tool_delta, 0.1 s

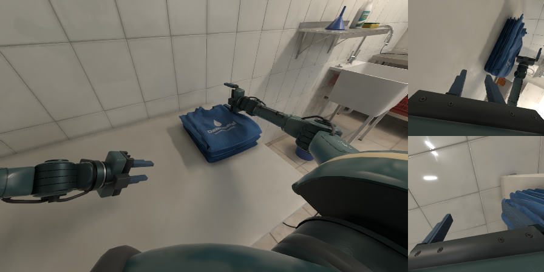R 124 349 769, -48 11 87, 5 99 -10, 110. L -185 382 284, 52 64 57, 43 -77 47, 41. Base. Head -28 40. Camera 1297, 0 64 77, 100 0 0

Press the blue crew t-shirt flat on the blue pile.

R497505501500500500501 L500500500500500500500 B500500500
